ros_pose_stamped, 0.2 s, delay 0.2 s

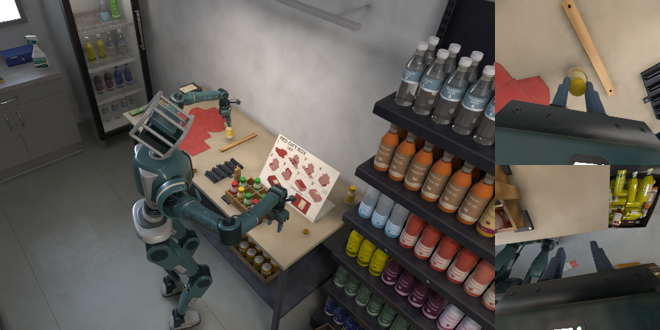R 440 -357 1023, 0 0 -100, 40 -92 0, 48. L 536 546 976, 18 -9 -98, -42 -91 1, 29. Base. Camera -105 -1332 2331, 29 70 -65, 93 -36 3
right_pose: {position: {x: 0.4405, y: -0.3574, z: 1.0228}, orientation: {x: 0.979, y: 0.205, z: -0.001, w: 0.000}}
right_gripper: {position: 0.0476}
left_pose: {position: {x: 0.5362, y: 0.5458, z: 0.9759}, orientation: {x: 0.972, y: -0.212, z: 0.097, w: 0.025}}
left_gripper: {position: 0.0285}
base: {forward: 0.0000, left: 0.0000, turn_left: 0.000}

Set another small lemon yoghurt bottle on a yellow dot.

right_pose: {position: {x: 0.4400, y: -0.3579, z: 1.0229}, orientation: {x: 0.979, y: 0.205, z: -0.001, w: 0.000}}
left_pose: {position: {x: 0.5266, y: 0.4816, z: 1.0439}, orientation: {x: 0.972, y: -0.212, z: 0.097, w: 0.025}}
left_gripper: {position: 0.0255}
